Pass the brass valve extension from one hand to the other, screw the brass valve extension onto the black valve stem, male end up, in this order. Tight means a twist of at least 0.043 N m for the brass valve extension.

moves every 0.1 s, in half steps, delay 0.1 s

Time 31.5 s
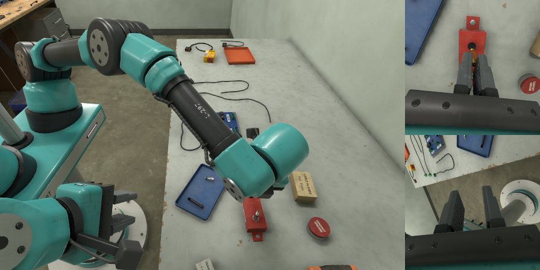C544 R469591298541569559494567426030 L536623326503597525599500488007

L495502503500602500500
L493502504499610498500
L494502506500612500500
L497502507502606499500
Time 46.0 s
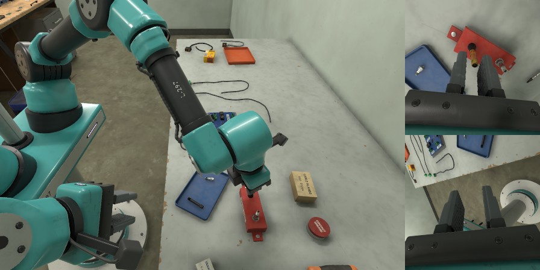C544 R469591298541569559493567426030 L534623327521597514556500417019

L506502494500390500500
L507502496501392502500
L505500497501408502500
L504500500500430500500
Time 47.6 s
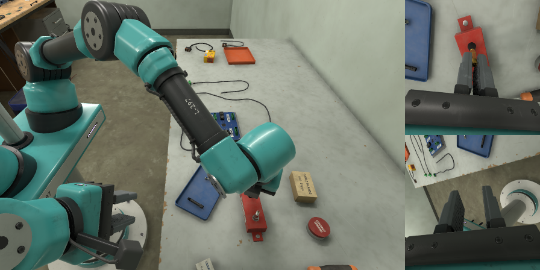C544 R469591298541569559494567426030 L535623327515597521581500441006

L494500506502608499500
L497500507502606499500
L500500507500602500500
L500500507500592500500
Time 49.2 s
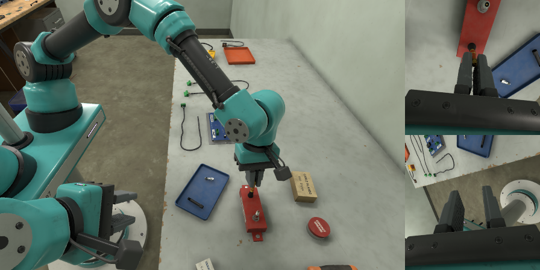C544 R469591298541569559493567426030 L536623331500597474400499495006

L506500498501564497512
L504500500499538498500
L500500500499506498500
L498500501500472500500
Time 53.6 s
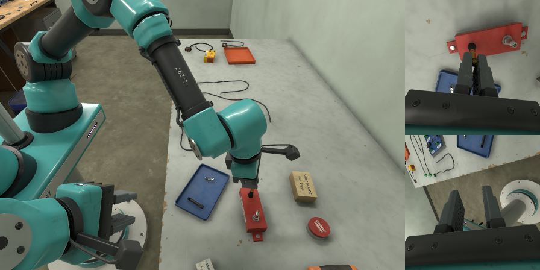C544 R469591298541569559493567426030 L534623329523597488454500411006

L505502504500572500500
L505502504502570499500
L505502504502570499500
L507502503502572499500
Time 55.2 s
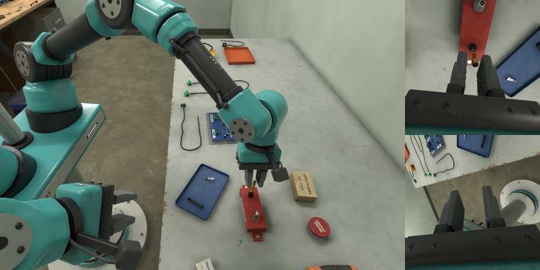C544 R469591298541569559494567426030 L536624331504597475401500484018

L496500498500424500500
L496500498500426500500
L495500496500428500500
L495500496500426500500
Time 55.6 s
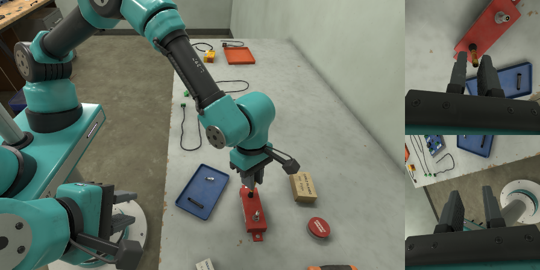C544 R469591298541569559494567426030 L535624330517597481425500434018

L495500496500428500500
L498500497498428501500
L500500496498424501500
L498500494500420500500
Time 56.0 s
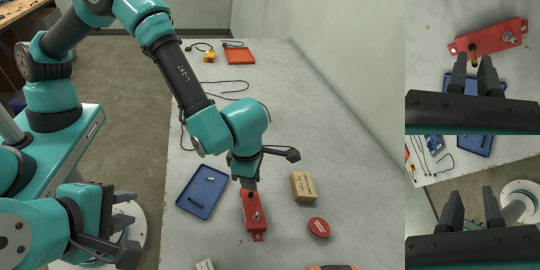C544 R469591298541569559493567426030 L534624329524597492471500404018

L498500494500418500500
L498502494500410500500
L502500492500402500500
L504500491500396500500
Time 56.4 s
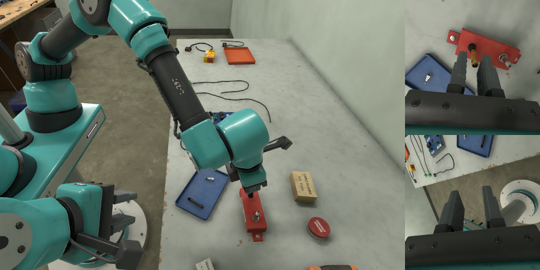C544 R469591298541569559493567426030 L534623328525597507528500404018

L506500494498390501500
L507500496500390500500
L507500496501392502500
L505502497500408500500
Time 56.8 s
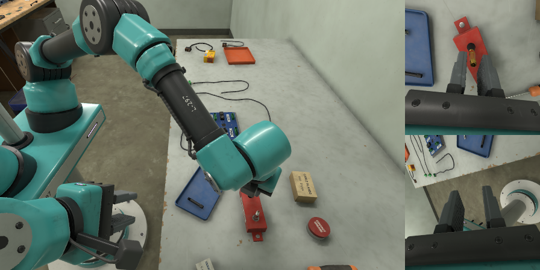C544 R469591298541569559493567426030 L535623326509597524593500465018

L504502500500428500500
L503500501500460500500
hold
hold
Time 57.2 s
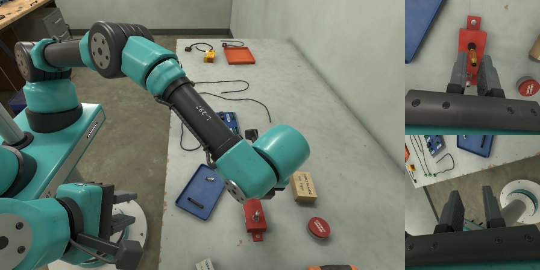C544 R469591298541569559493567426030 L536623326501597526600500498018

hold
L498500501500502500481
L498500501500508500500
L498500501500530500500
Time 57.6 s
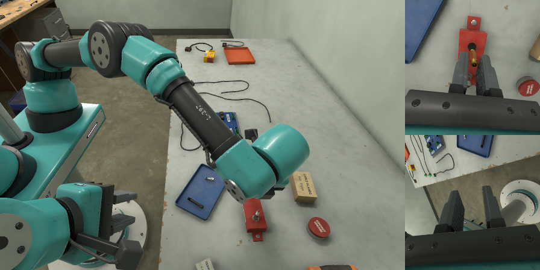C544 R469591298541569559493567426030 L536623326501597526600500496008

L497500499500554500500
L496500500500580500500
L495500503500602500500
L493500504500610500500
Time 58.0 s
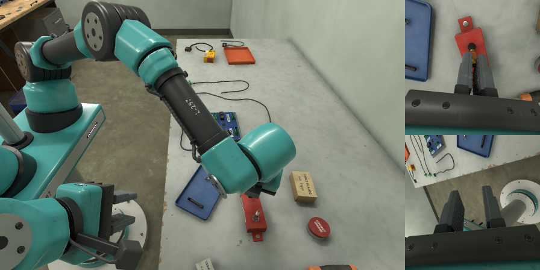C544 R469591298541569559494567426030 L535623327515597521581500442006

L494500506500610500500
L497500507500606500500
L498500508502604499500
L498500508502594499500
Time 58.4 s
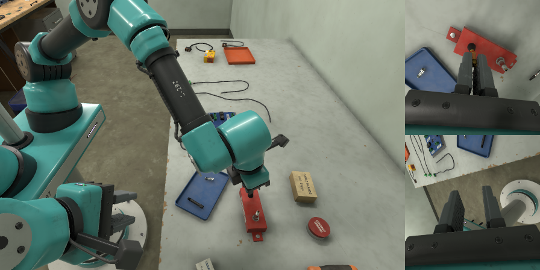C544 R469591298541569559494567426030 L534623328525597505523499403006

L500500507502584499500
L502500506502578499500
L502500506502574499500
L502500506501572502500
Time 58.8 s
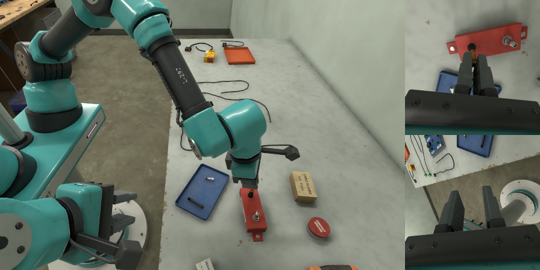C544 R469591298541569559493567426030 L534624329524596489460500408006

L503500505503572501500
L503502505502570499500
L503502505502570499500
L505502504502572499500
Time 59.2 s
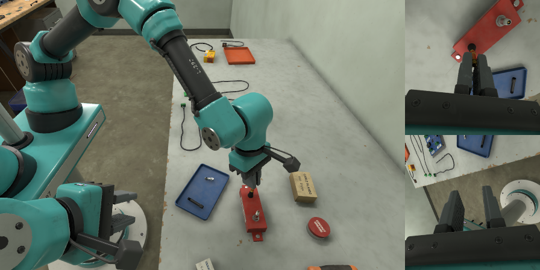C544 R469591298541569559493567426030 L535624330515597479418500442006

L505502504502574499500
L505502504502576499500
L507502503502576499500
L506502501503572501500
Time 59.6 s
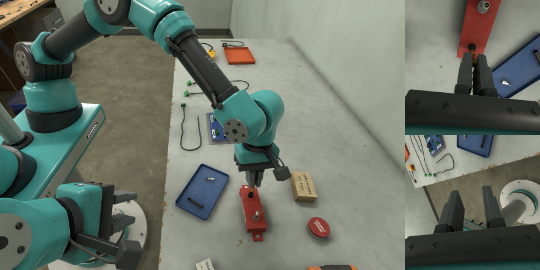C544 R469591298541569559493567426030 L536624330502597474400500495006

L506502501502564499513
L503502501500538500500
L501502502500506500500
L497500499500472500500
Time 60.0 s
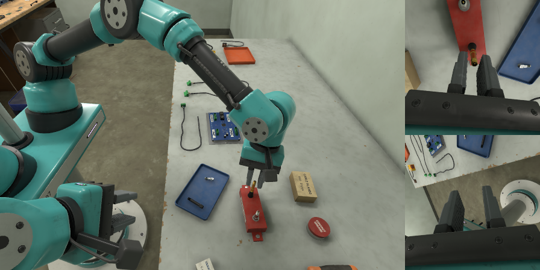C544 R469591298541569559494567426030 L536624331492597475405500531019

L497498499500448500500
L496498500500432500500
L494500499500424500500
L494498499500422500500
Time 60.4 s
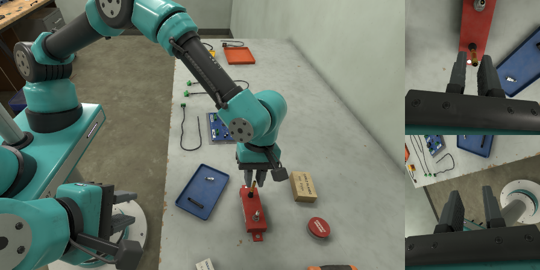C544 R469591298541569559493567426030 L536624331502597474400500491019

L494500499500424500500
L496500498500426500500
L495500496501428502500
L495498496500428500500
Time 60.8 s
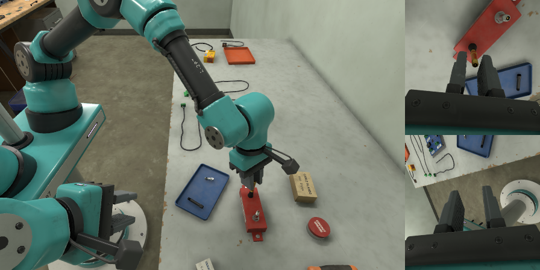C544 R469591298541569559493567426030 L534624330517597481425500434019

L497500495500428500500
L498500497498428501500
L498500497498424501500
L498500494500422500500
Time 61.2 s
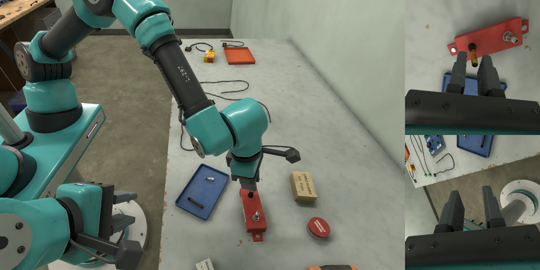C544 R469591298541569559494567426030 L534624329524597492471500404019

L500500493500418500500
L501502494500410500500
L502502492500402500500
L502500492500396500500
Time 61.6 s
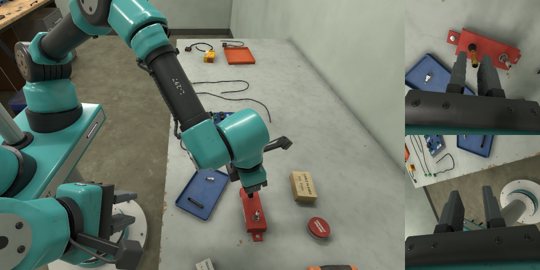C544 R469591298541569559493567426030 L534624328524597510537500407019

L503500493500390500500
L507500496500390500500
L507500496500392500500
L506500498500408500500
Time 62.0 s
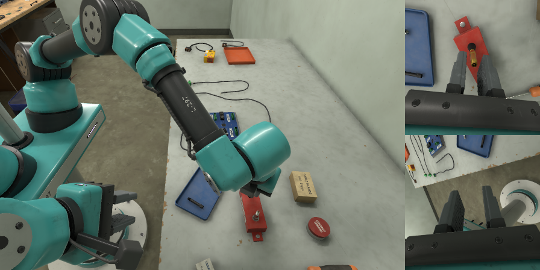C544 R469591298541569559493567426030 L535623327511597523590500456019

L504502500500430500500
L503500501500462500500
L502500499500486500500
hold
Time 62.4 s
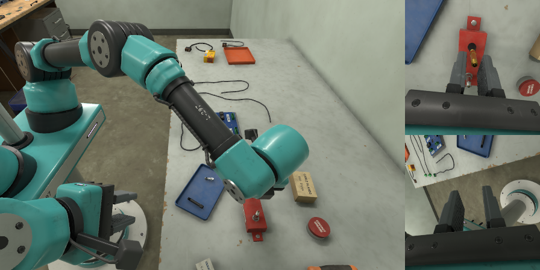C544 R469591298541569559493567426030 L536623326501597526600500498019

hold
L498500501500504500481
L498500501500510500500
L498500501500530500500
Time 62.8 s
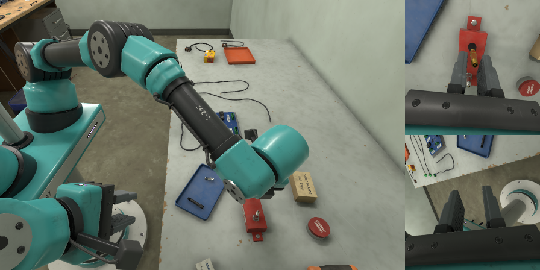C544 R469591298541569559493567426030 L536623326501597526600500497013

L497500499500554500500
L494500502500580500500
L493500504500602500500
L494500506500610500500
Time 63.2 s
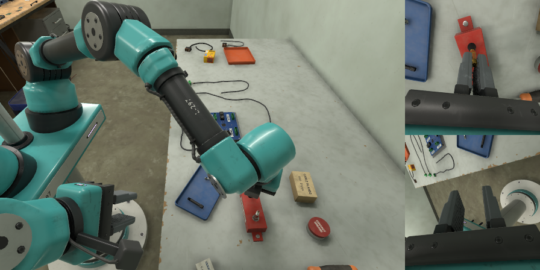C544 R469591298541569559494567426030 L535623327513597522587500451006

L494500506500610500500
L495502508502606499500
L498502508502602499500
L498500508503594501500
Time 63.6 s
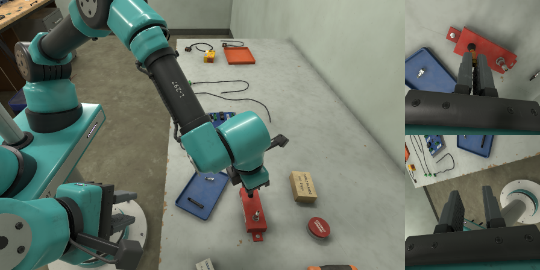C544 R469591298541569559494567426030 L534624328526597505523499403006

L500500507503584501500
L500502507500580500500
L502502506500574500500
L502502506502572499500
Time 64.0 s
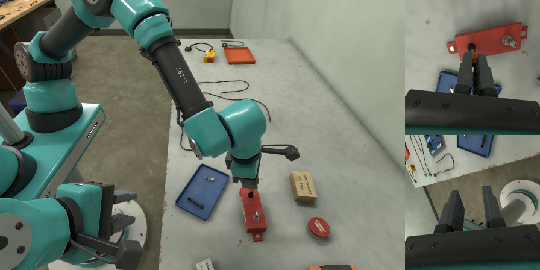C544 R469591298541569559494567426030 L534624329524597489460499408006

L503502505502572499500
L503500505503572501500
L503502505503570501500
L505502504502570499500
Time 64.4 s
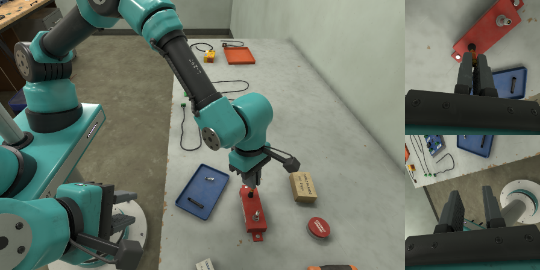C544 R469591298541569559493567426030 L535624330513597478415500448006

L505502504502574499500
L507502503502578499500
L506502501502576499500
L506502501500572500500
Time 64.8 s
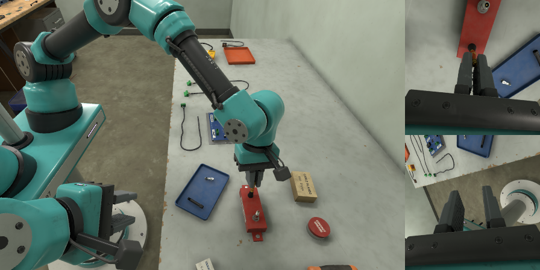C544 R469591298541569559493567426030 L536624330499597474400500503006

L506502501500564500513
L503502501502538499500
L501502502502506499500
L499502503500472500500
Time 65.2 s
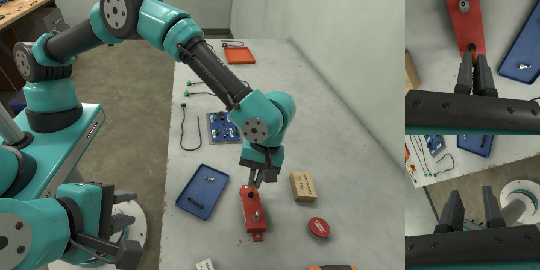C544 R469591298541569559493567426030 L536624330492597475405500531006

L497502502500446500500
L496498500500430500500
L494498499501424502500
L494498499501422502500
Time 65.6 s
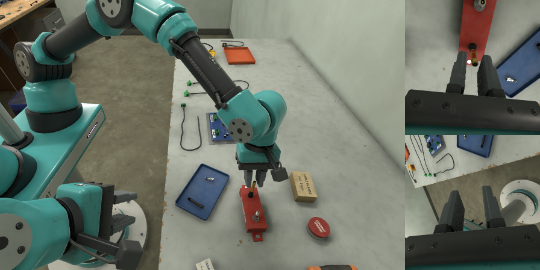C544 R469591298541569559494567426030 L536624331504597475401500484019

L493500497500424500500
L496500498500428500500
L495500496500428500500
L495500496500428500500
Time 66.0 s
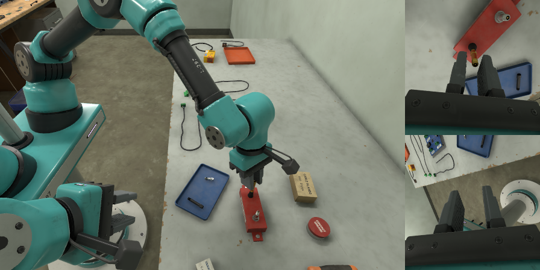C544 R469591298541569559493567426030 L535624330515597480421500439019

L497500495500428500500
L498500497500428500500
L497500495500424500500
L498500494500422500500
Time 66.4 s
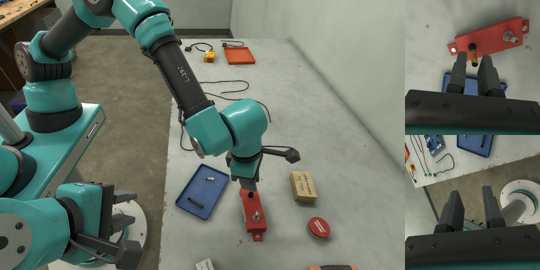C544 R469591298541569559493567426030 L534624329524597493471500404019

L500500493500418500500
L501500494498410501500
L503500493498402501500
L503500493500396500500
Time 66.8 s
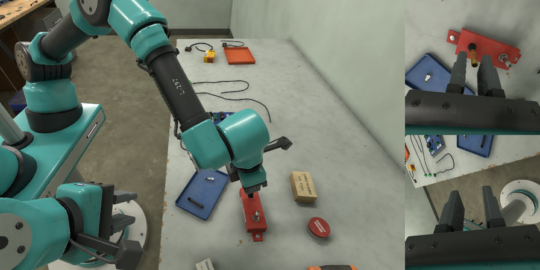C544 R469591298541569559493567426030 L534624328523597509537500407019

L503502493500390500500
L506500494500390500500
L507500496500390500500
L506500498500406500500
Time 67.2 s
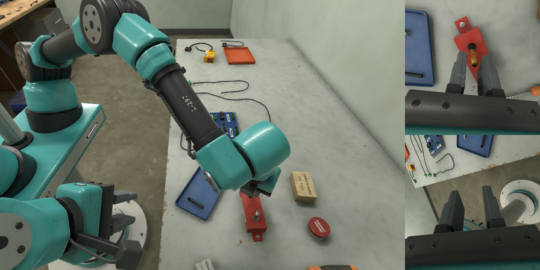C544 R469591298541569559493567426030 L535623326509597524594500465019

L504502500501428502500
L503502501501462502500
L502502499
hold
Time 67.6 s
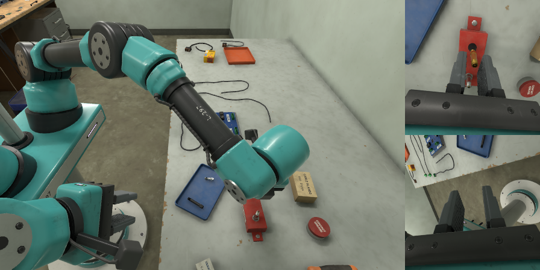C544 R469591298541569559493567426030 L536624327500597526600500498019

hold
L500500500500500500481
hold
hold
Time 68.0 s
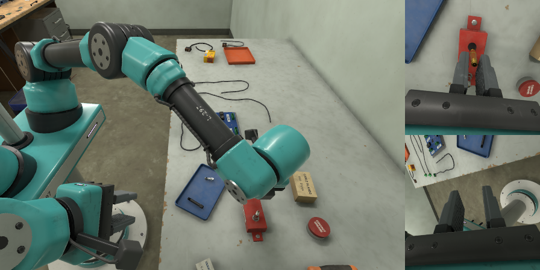C544 R469591298541569559493567426030 L536624326500597526600500498007

hold
L500500500500504500500
L498500501500522500500
L497500502499544498500
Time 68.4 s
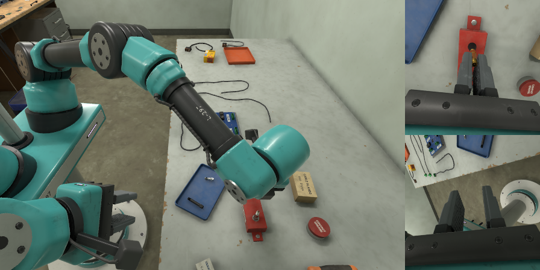C544 R469591298541569559493567426030 L536624326501597526600500495006

L495500503500566500500
L495500503502580499500
L495500503502584499500
R500500500 L496500505501588502500
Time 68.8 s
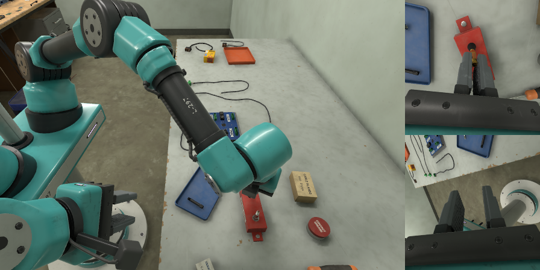C544 R469591298541569559494567426030 L535624327516597520579499439006

L496500505501586502500
L497500507500586500500
L498500508500588500500
L498500508500586500500
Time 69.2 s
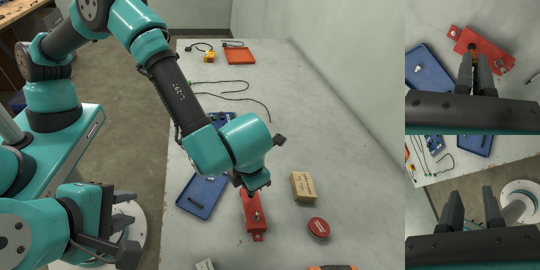C544 R469591298541569559494567426030 L534624328524597508533500406006

L500500507502584499500
L500500507502582499500
L502500506502578499500
L502500506502574499500
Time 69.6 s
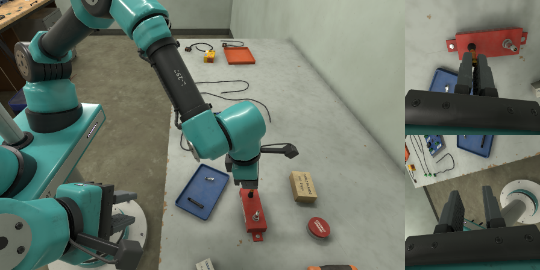C544 R469591298541569559494567426030 L534624329525597492470499405006

L503500505503572501500
L503500505503572501500
L503500505502570499500
L505500504500572500500
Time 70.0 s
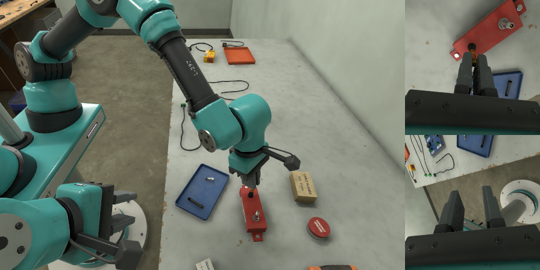C544 R469591298541569559493567426030 L534624330517597481424500435006

L505500504500572500500
L507500503502574499500
L506502501502576499500
L506500501502574499500
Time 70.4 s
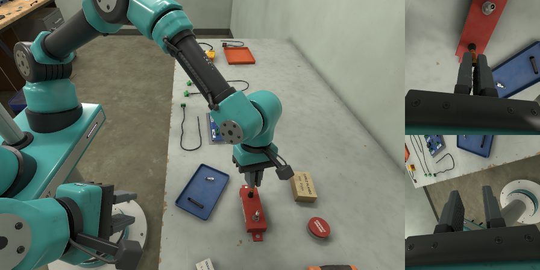C544 R469591298541569559493567426030 L535624330504597475401500485006

L504502500501562497500
L504502500500546500500
L503502501500530500500
L502500499502518499500
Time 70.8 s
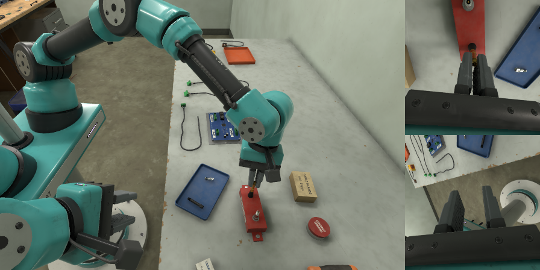C544 R469591298541569559493567426030 L536624331493597475404500528006

L500500500502510499500
L500502500500508500500
hold
hold
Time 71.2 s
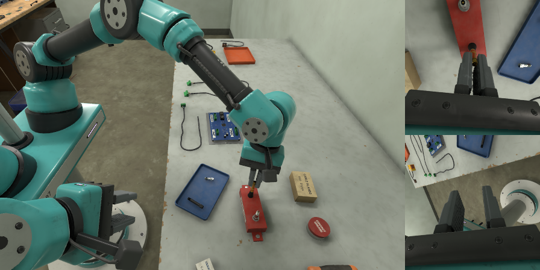C544 R469591298541569559493567426030 L537624331491597476406500533006

L500502500500500500513
hold
hold
hold
